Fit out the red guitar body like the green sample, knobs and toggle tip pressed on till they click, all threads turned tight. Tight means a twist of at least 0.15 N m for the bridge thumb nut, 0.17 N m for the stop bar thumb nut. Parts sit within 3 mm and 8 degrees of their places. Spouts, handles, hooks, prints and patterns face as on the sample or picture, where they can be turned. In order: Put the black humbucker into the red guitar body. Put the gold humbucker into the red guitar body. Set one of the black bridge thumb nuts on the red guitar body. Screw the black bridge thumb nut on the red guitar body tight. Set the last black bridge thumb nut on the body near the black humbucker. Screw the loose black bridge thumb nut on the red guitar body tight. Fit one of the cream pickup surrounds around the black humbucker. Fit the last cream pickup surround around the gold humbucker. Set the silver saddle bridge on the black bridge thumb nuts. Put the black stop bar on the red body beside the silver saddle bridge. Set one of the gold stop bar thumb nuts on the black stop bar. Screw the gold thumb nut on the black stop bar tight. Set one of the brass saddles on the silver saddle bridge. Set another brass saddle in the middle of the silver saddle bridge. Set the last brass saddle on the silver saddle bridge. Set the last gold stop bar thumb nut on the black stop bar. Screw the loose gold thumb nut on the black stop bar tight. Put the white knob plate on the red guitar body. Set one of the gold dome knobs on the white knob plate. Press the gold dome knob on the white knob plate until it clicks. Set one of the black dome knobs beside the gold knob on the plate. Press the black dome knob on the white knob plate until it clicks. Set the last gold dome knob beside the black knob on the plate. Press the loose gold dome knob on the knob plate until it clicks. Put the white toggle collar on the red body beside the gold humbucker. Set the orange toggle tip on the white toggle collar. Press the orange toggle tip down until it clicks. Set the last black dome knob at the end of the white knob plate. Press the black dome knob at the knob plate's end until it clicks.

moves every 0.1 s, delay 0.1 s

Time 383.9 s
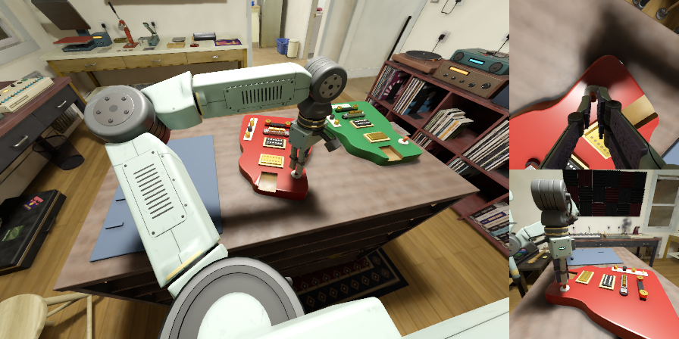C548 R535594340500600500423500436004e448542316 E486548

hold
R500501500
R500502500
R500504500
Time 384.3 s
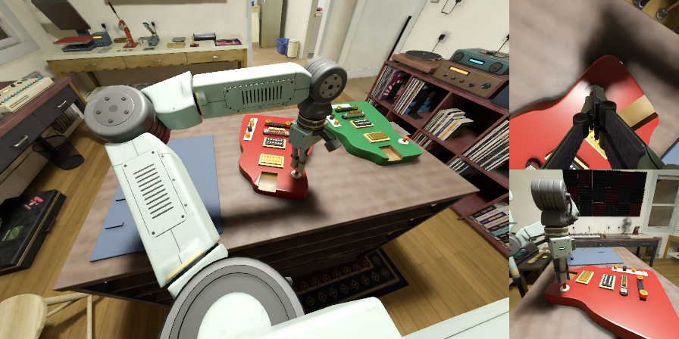C548 R535594340500600500423500436000e448542316 E486548

R500506500
R500508500
R500510500
R500514500
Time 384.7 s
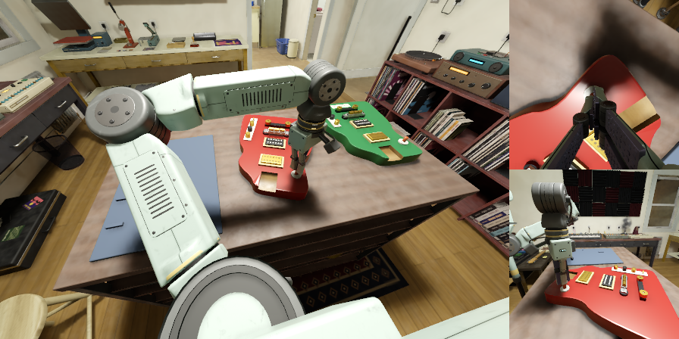C548 R535595340500600500423500436000e448543316 E486548

R500517500
R500519500
R500520500
hold
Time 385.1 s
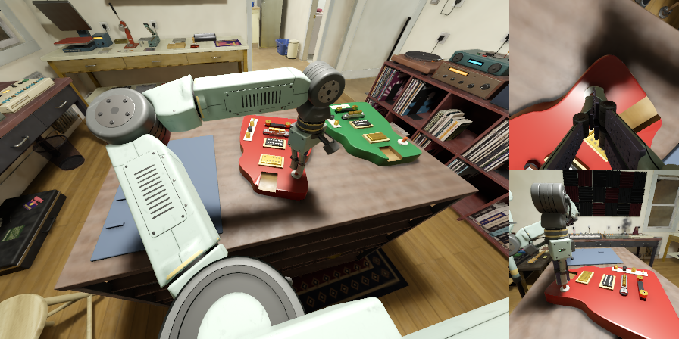C548 R535596341501600501423501436000e448543317 E486548

R500521500
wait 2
R500518500
R500514500
R500504500
R500493500
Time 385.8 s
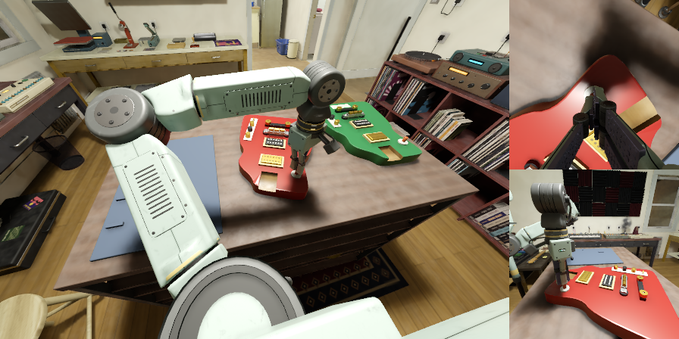C548 R535595340501600501423501436000e448543316 E486548

R500481500
R500473499
R500480500
R500490500
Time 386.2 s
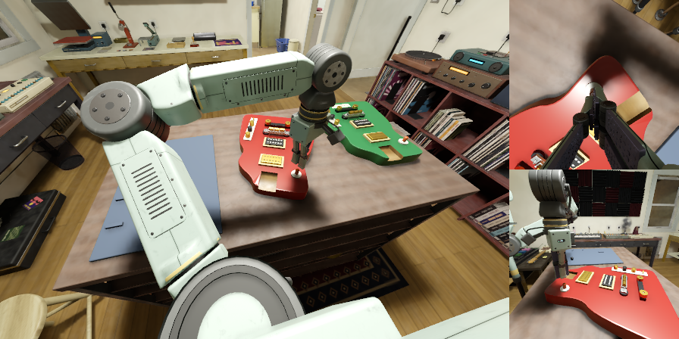C548 R535588340500600500423500436000e448540315 E486548

hold
hold
hold
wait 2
R500500500 B501497500
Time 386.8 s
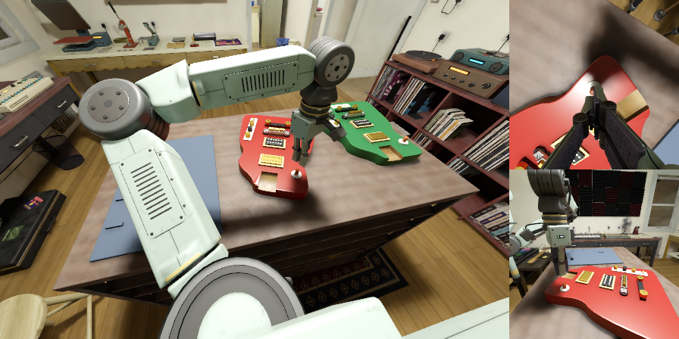C548 R535586340500600500423500436000e449539315 E486548

B504490500
B507480500
B509473500
B509473500
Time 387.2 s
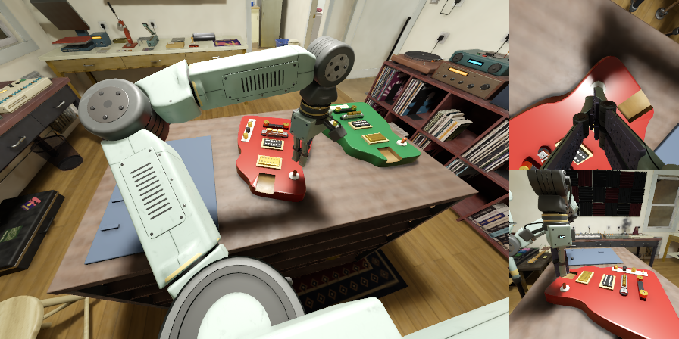C548 R535586340500600500423500436000e449539315 E486548

B507479500
B504489500
hold
hold
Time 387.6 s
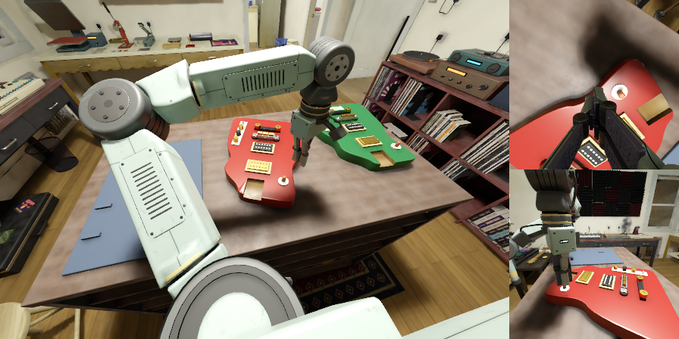C548 R535586340500600500423500436000e449539315 E486548

R496500498 B500500500
R491500497500502500500
R479500493500504500500
R465500489500506500528
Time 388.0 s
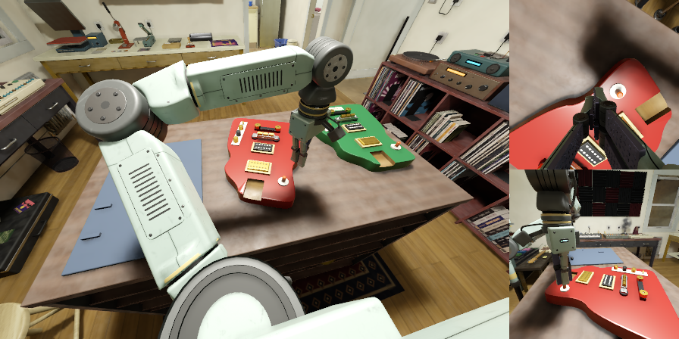C548 R533586339500600500423500437000e447539314 E486548

R456500486500507500500
R454500485500507500500
R452500484500508500500
R451500484500508500500e466516463
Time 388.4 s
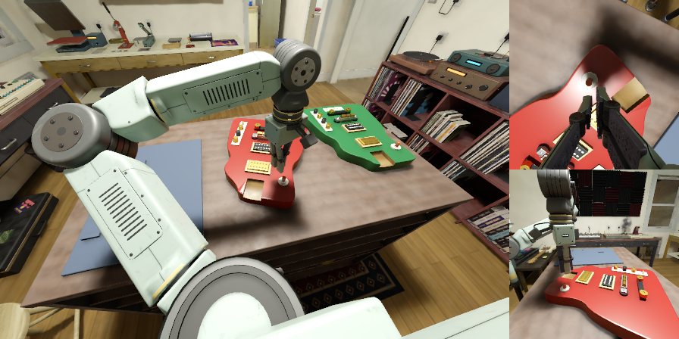C548 R516586334500600500417501444009e433545304 E486548

R450500484499508501500e468504453
R451500484499508501500e472495445
R452500484500508501500e476498445
R452501484500508501500e479501445
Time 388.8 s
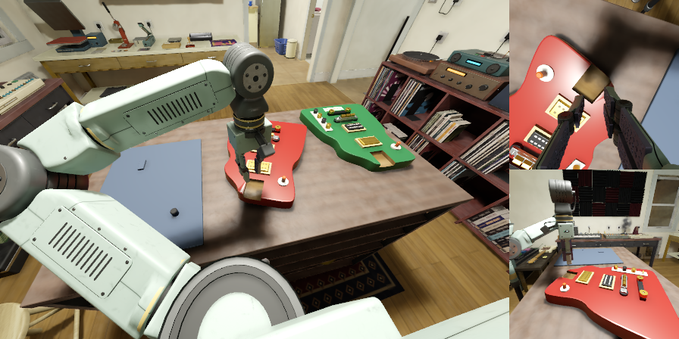C548 R496586327501600500411501454028e419548285 E486548

R451502484499508501500e483502444
R451504484499508501500e488499442
R451510484499508500500e492500440
R452516484500508500500e496503443
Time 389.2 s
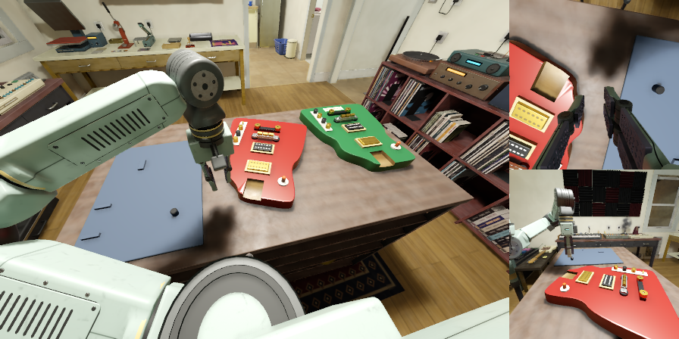C548 R476587321500600500406500465028e412549261 E486548

R451520484500508501500e499504443
R452520484500508501500e500512451
R455519485500507501500e503510457
R460516487500507501500e505506463
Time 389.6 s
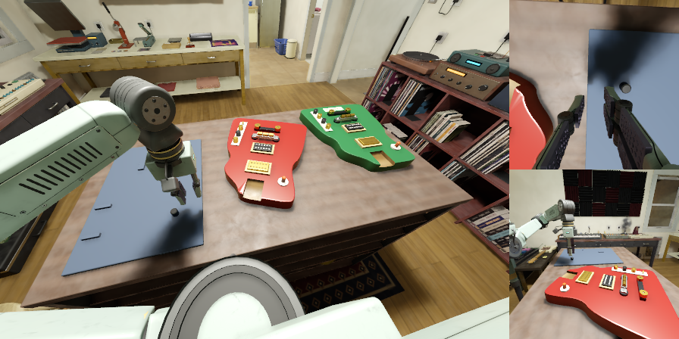C548 R456595314501600500403501476028e411552238 E486548

R473510491500505501500e505501476
R486505495
R494502499
hold
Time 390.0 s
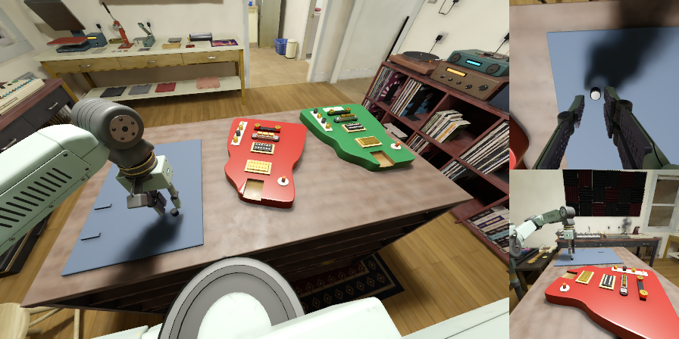C548 R444599310500600500402500483028e412554227 E486548

hold
hold
hold
R501501501
R501504501
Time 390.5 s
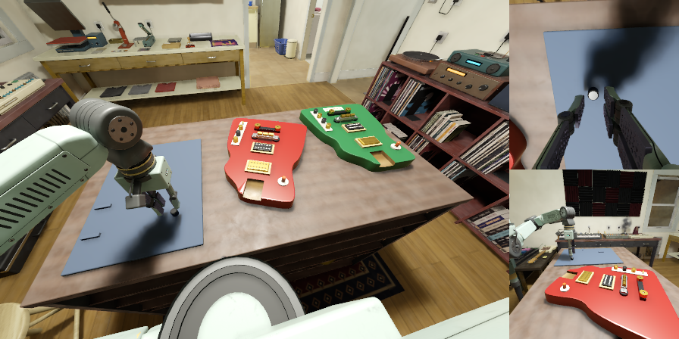C548 R443599310500600500402500482028e412554226 E486548

R501509501
R501515501
R500518500
R500517500
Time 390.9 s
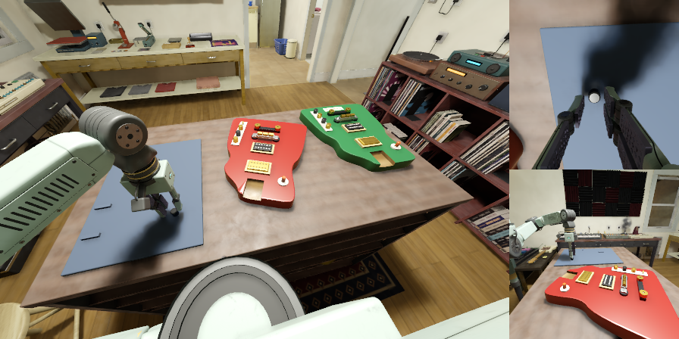C548 R444604310500600500402500482028e412556227 E486548

R500511500
R500506500
R500503500
R500501500
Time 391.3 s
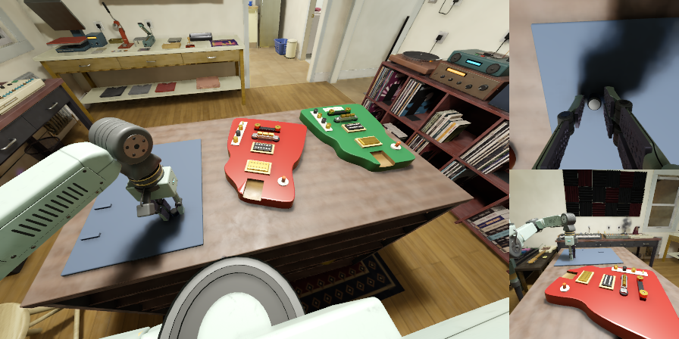C548 R443608310500600500402500482028e411559227 E486548

hold
R500499500500500500472
hold
R500500500
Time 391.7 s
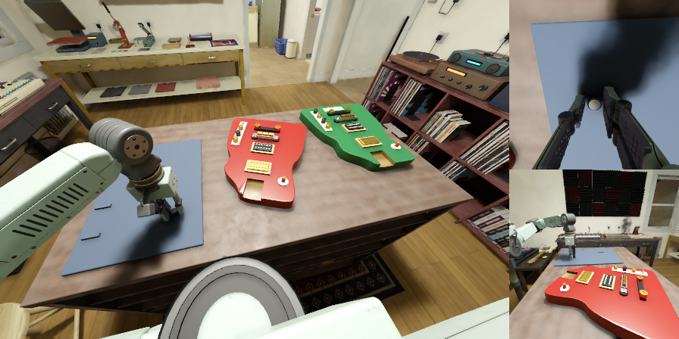C548 R443608310500600500402500482024e411559227 E486548

hold
hold
hold
hold
